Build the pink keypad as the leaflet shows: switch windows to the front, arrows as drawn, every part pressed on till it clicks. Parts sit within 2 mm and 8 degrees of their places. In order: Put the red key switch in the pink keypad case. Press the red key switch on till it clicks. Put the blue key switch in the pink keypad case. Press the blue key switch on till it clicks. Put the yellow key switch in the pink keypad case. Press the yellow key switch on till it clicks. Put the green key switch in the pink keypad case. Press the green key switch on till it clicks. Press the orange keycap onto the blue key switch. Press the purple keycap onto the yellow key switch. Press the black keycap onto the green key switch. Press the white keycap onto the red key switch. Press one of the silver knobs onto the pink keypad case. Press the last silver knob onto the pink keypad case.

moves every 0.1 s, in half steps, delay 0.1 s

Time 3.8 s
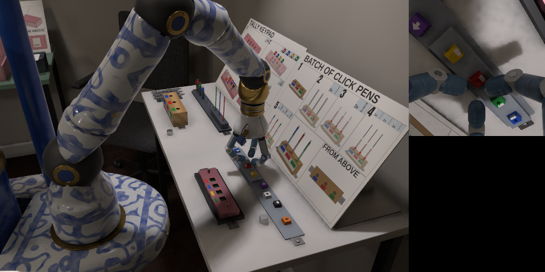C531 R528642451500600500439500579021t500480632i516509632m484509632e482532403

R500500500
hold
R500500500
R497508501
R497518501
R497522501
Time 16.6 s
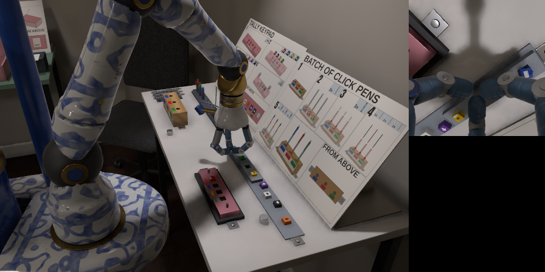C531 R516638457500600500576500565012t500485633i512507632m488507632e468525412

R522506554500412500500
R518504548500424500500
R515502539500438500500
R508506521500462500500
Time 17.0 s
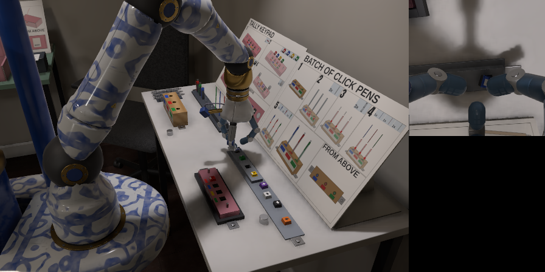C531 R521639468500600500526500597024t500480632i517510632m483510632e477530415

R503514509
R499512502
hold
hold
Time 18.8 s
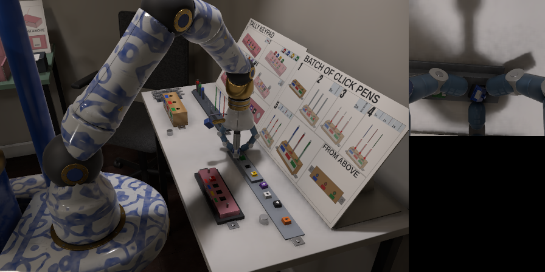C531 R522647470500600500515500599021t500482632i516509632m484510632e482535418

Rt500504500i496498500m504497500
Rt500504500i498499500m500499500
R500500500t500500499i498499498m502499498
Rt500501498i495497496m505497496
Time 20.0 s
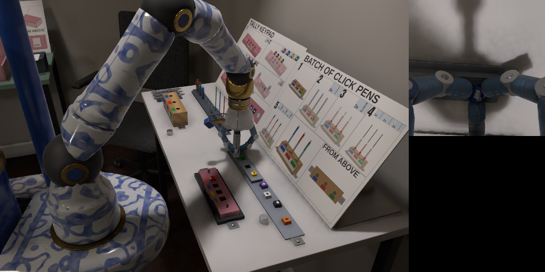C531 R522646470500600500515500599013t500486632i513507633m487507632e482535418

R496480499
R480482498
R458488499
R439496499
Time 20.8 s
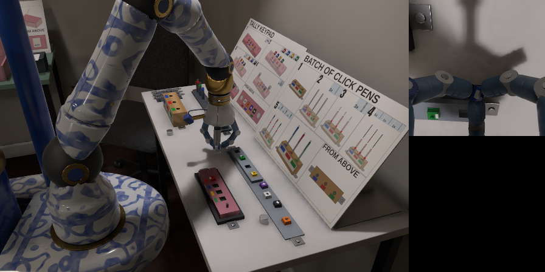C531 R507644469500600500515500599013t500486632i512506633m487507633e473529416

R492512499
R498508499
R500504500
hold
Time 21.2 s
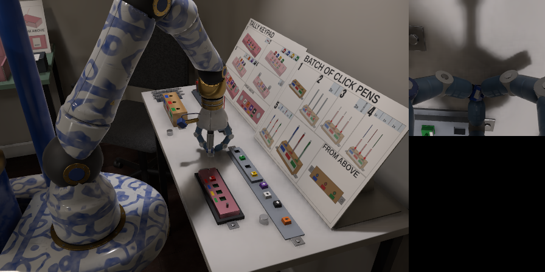C531 R503646469500600500515500599013t500486632i512506633m487507633e473529417

hold
R500504500
R500510500
R500512500
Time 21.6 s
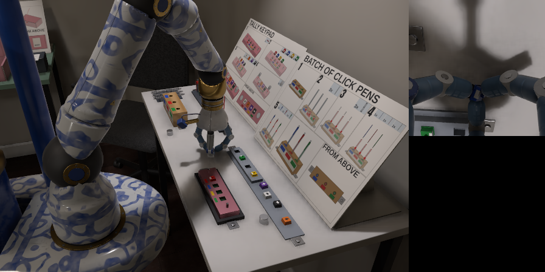C531 R504647469500600500515500599013t500486632i512506633m487507633e473529417

R500510500
R500506500
hold
hold
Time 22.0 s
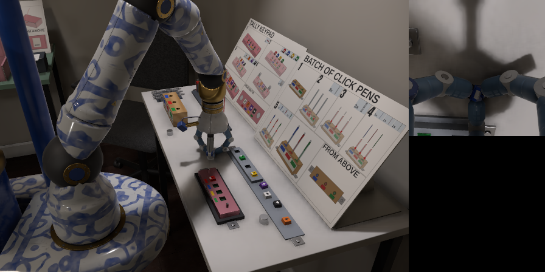C531 R504649469500600500515500599013t500486632i512506633m487507633e474530418

Rt500501500i497499498m503499499
Rt500500501i499500500m501500500
Rt500499500i501500500m499500500
Rt500498500i502501500m498501500
Rt500497500i503501500m497501500
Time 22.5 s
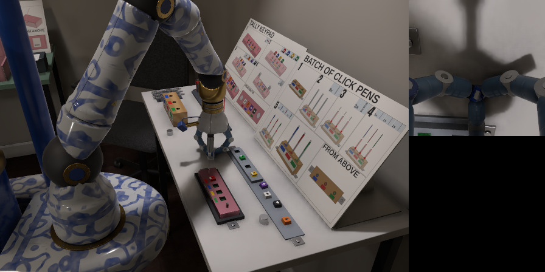C531 R504649469500600500515500599013t500485632i512507633m487507633e474530418

Rt500497500i503502500m497502500
Rt500491500i508505500m493504500
Ri508505500m493504500
Rt500493500
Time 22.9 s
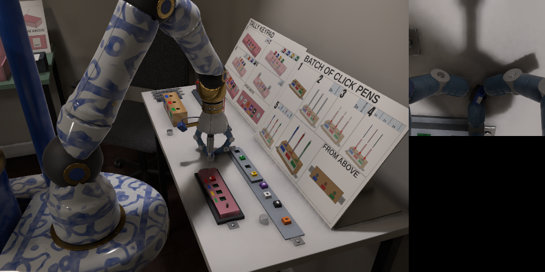C531 R504649469500600500515500599025t500479632i518510633m482510633e474530418

Ri503502500
Rm499501500
hold
R501496498
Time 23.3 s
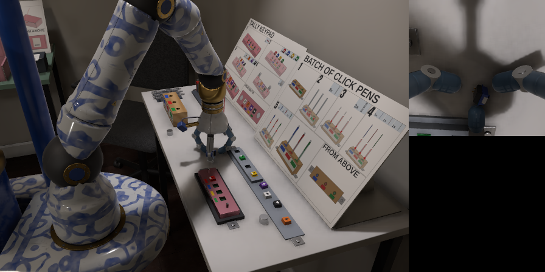C531 R504649469500600500515500599035t500474632i522513633m478512633e474530418

R501488498
R500480500
R500472500
R500474500
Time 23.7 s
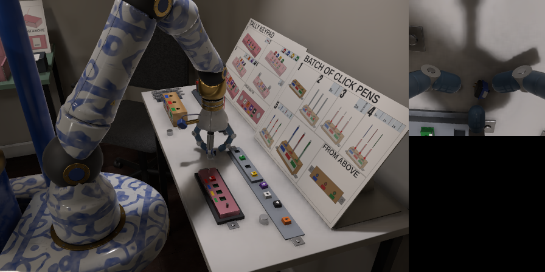C531 R504646469500600500515500599035t500474632i522513633m478513633e473529417

hold
hold
hold
R500504500500546500500
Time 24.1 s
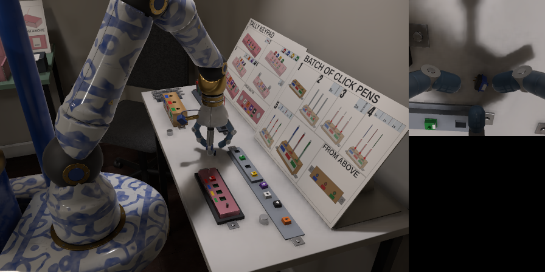C531 R504644469500600500515500599035t500474632i522513633m478513633e471528416

R502506501500594500500
R504508501500614500500
R504510499501606498500
R503516499501566498500
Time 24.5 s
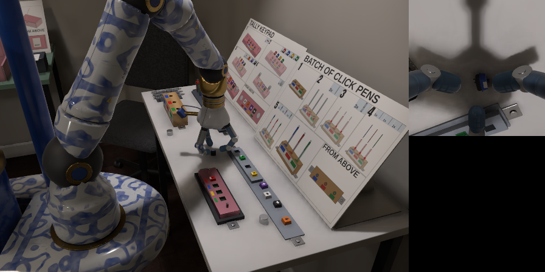C531 R504645469500600500571500570035t500474632i522513633m478513633e470528419

R500522500500526500500
R498522499
R501516498
R499510496
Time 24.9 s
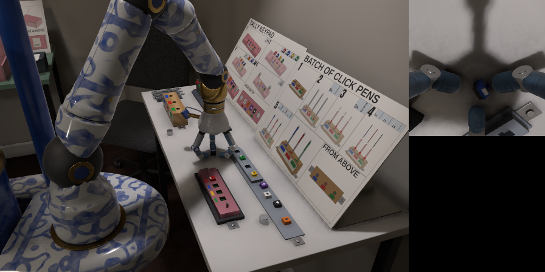C531 R504649469500600500584500554035t500474632i522513633m478513633e470529422

R500502494
hold
R501496496
R501496496
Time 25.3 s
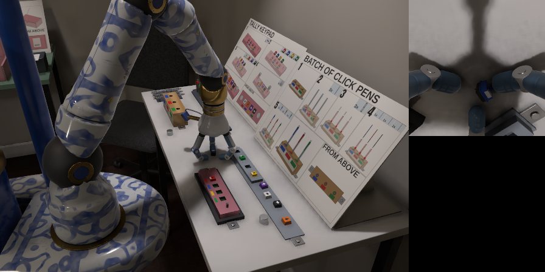C531 R504650468500600500584500554035t500474632i522513633m478513633e470529422

R500496494
hold
R499498496
R499496496
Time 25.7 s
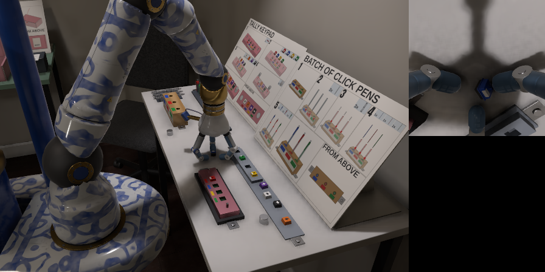C531 R504649467500600500584500554035t500474632i522513633m478513633e470529421

R499496496
R499496496
R499496496
R500496494
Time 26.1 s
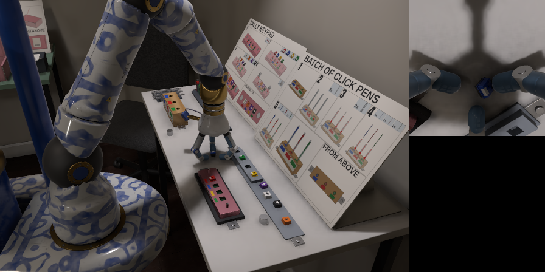C531 R504649466500600500584500554035t500474632i522513633m478513633e470528421

hold
R501498496
R501496496
R501494498
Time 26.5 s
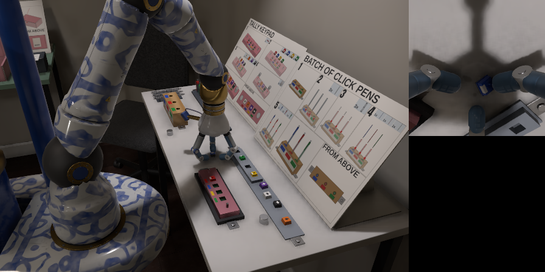C531 R504648465500600500584500554035t500474632i522513633m478513633e469528420

R499492502
R499486502
R499482502
R500482506
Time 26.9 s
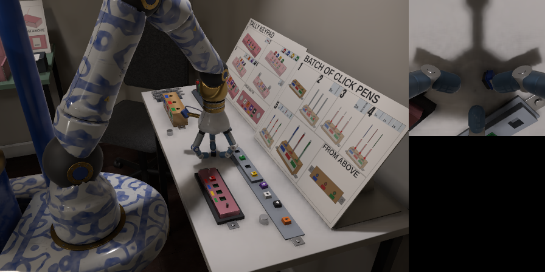C531 R504646466500600500584500554035t500474632i522513633m478513633e468527419

R499486508
R499492504
hold
hold
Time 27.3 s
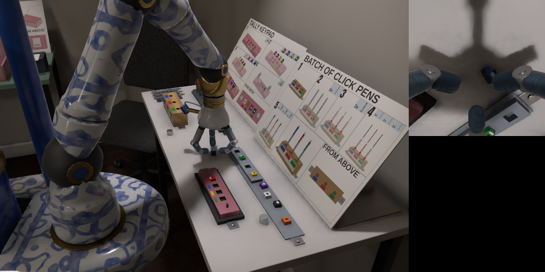C531 R504643467500600500584500554035t500474632i522513633m478513633e467526419

hold
R501506511
R499514516500502500500
R500524513
R501528504
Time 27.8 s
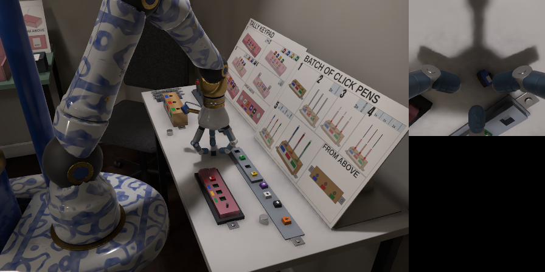C531 R504645469500600500585500553035t500474632i522513633m478513633e468527420

R500524500
R498516499
R499508497
R501502496
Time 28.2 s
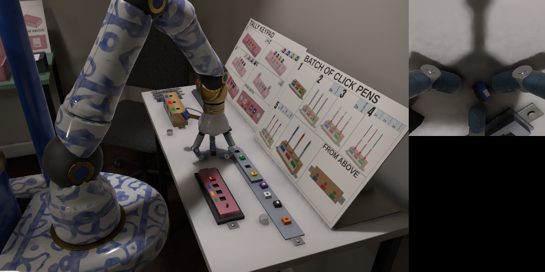C531 R504650469500600500585500553035t500474632i522513633m478513633e470529423

R502498494
R500498494
R499498496
R499496496
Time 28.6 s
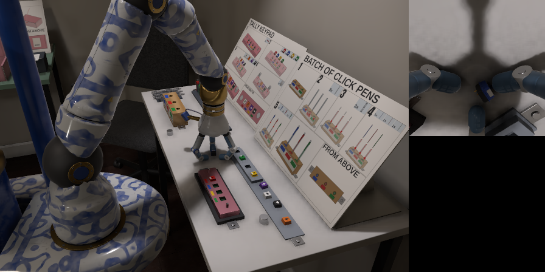C531 R504650468500600500585500553035t500474632i522513633m478513633e470529422

R500494494
R501494492
R500494494
R500494494
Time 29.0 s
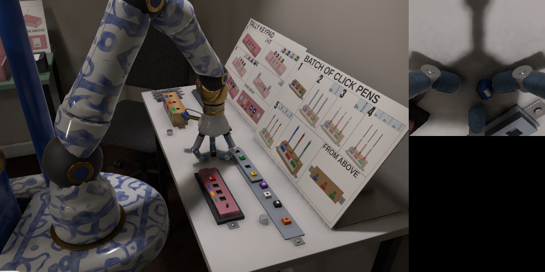C531 R504649467500600500585500553035t500474632i522513633m478513633e470528421

R500494494
R500494494
R500494494
R501494492
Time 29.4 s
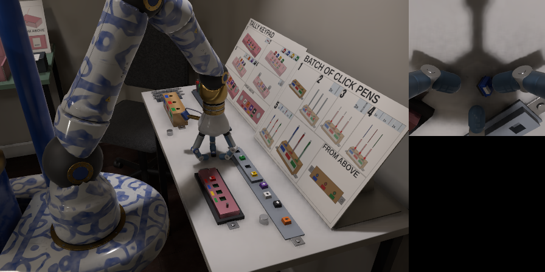C531 R504648466500600500585500553035t500474632i522513633m478513633e469528420

R501496492
R500498494
R500498494
R501498492
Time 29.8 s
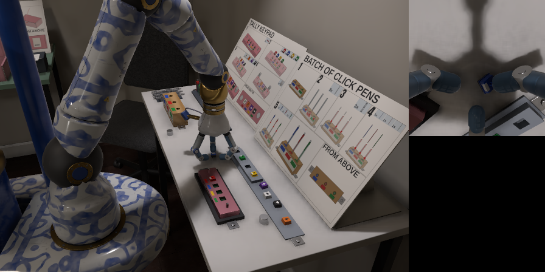C531 R504647464500600500585500553035t500474632i522513633m478513633e468527419

R501498492
R500500494
R499498496
R501494498
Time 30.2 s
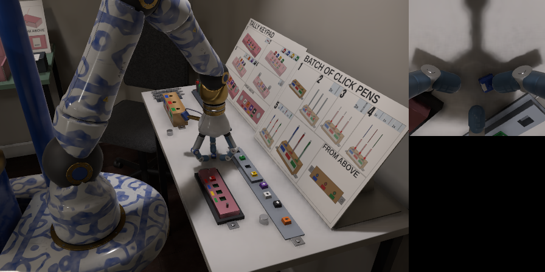C531 R504647463500600500585500553035t500474632i522513633m478513633e468526418

R499490502
R500486506
R500486513
R501488517
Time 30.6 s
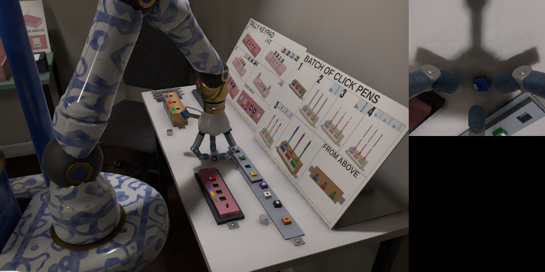C531 R504645463500600500585500553035t500474632i522513633m478513633e467526417

R500492513
hold
hold
hold
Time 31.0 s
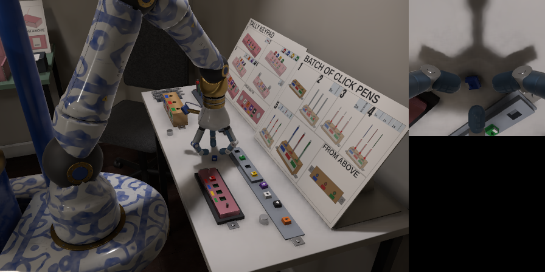C531 R505643465500600500585500553035t500474632i522513633m478513633e467526418

R498502487527486496500t500506500i496498500m504497500
R498504474551472492500
R502506475550478489500i495498500m505498500
R504514493537492491500t500499500i499499499m501500499
